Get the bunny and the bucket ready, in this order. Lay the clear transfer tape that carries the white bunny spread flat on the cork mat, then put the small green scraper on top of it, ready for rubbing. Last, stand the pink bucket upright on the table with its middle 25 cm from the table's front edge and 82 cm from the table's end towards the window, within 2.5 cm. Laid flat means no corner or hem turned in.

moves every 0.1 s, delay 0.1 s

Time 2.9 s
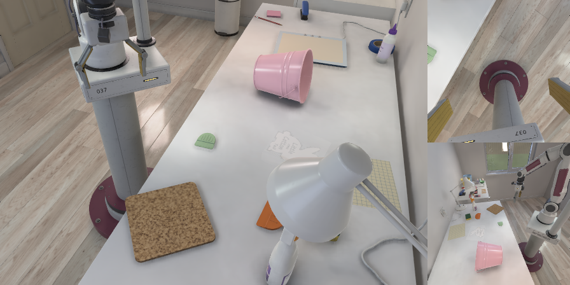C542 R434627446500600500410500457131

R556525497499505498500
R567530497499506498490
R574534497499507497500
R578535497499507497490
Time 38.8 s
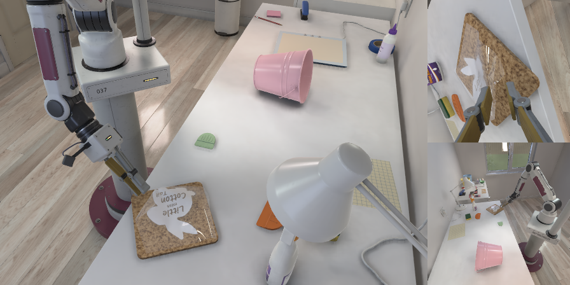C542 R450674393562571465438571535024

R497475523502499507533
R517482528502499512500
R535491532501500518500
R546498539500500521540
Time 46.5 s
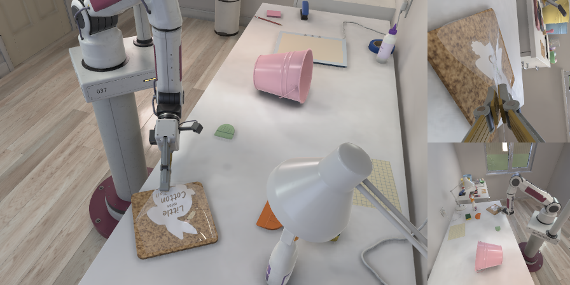C542 R468677396501540408500408460001

R501488495
R502482493501500500500
R503479492502500500500
R504477492504500500500
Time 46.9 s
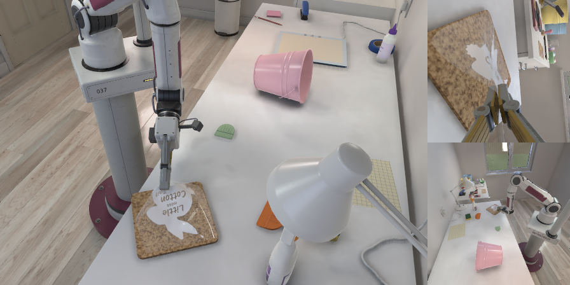C542 R468674395501541409500409459001

R504478492505500500500
R504479492505500500500
R503481493504499500500
R502487495503499500500
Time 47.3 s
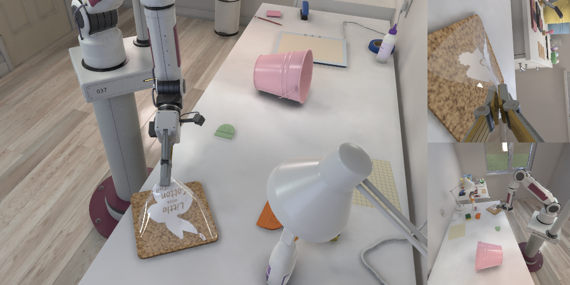C542 R469667392501545411500411455001

hold
hold
R500499500
hold
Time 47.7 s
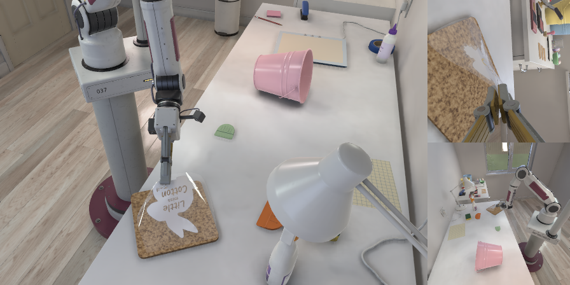C542 R469665391501547412500412453001

hold
hold
hold
R500501500500499502500
R500502500500498505500
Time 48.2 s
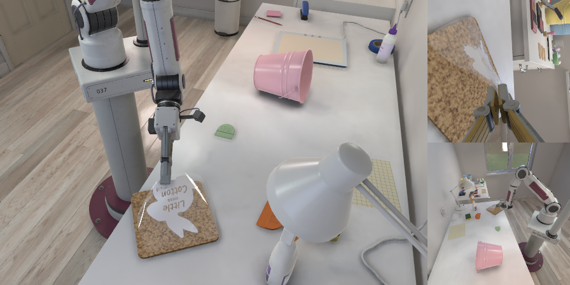C542 R469664391501547412500412453001

R500503501500496508500
R499503501500495509500
R499503501500495510500
R499503501499495510500
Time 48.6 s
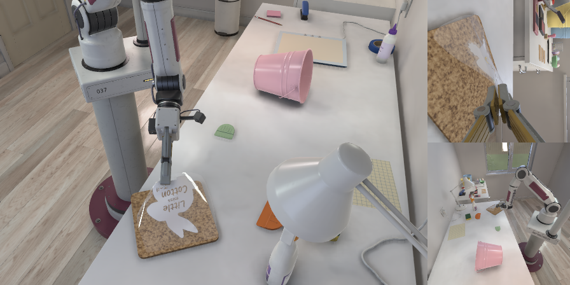C542 R469665392501547412508412453001

R499503501499495510500
R499503502499495510500
R499503502500495510500
R500503501500495510500
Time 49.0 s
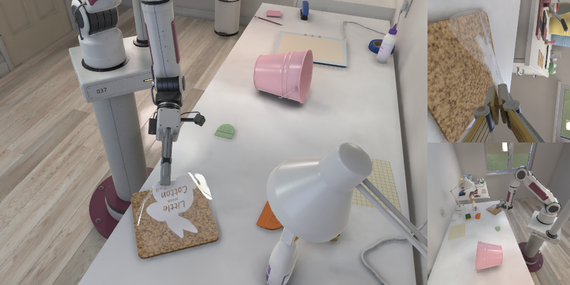C542 R469666392501546411519413455001

R500503501500495510500
R500503501500495509500
R500503501500495509500
R499503502500495510500
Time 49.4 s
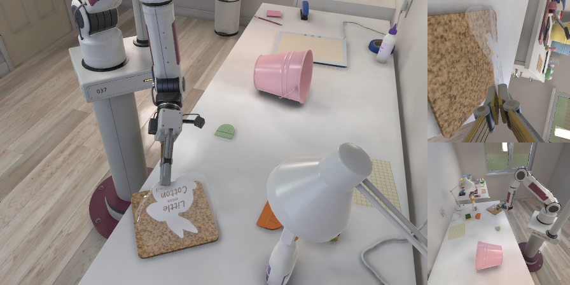C542 R469667392501546411531415457001

R499503502499495510500
R499503502499495510500
R500504501499495510500
R500504501500495510500
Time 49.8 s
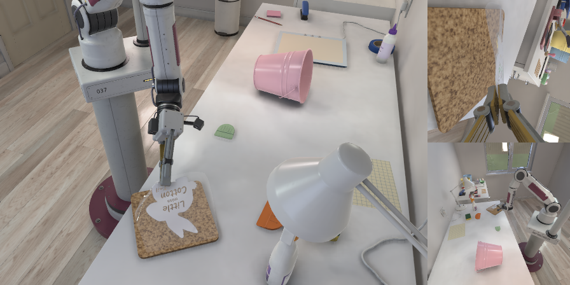C542 R469668393501546411542419459001

R499506502499495510500
R499508503499495510500
R498510503499495510500
R499510503499495510500
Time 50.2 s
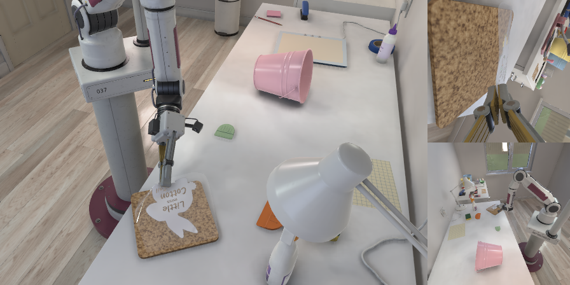C542 R468670393501545411552424462001

R498511503498495510500
R499511504498495509500
R498510503
R499509503499498503500
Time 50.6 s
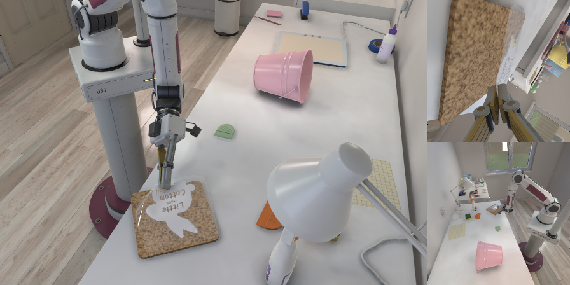C542 R468673394501543410562429467001

R499507502499500499500
R499506502499501497500
R499505501499502495500
R499504501499503495500
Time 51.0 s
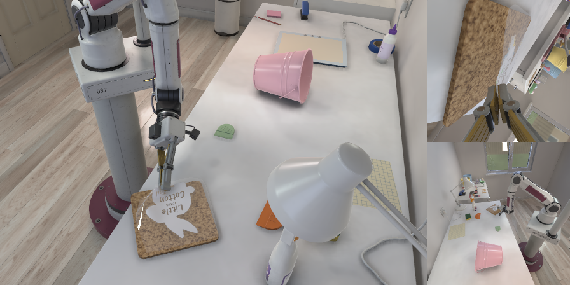C542 R468675395501542409563429468001

R499503500499503494500
R499503500500503494500
R499503500500503494500
R499503501500502494500
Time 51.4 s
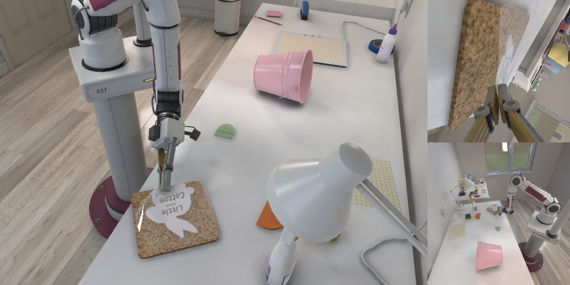C542 R467676395501541409558425467001

R500503501500502494500
R500503501499502494500
R500503501499503494500
R500503500499503495500
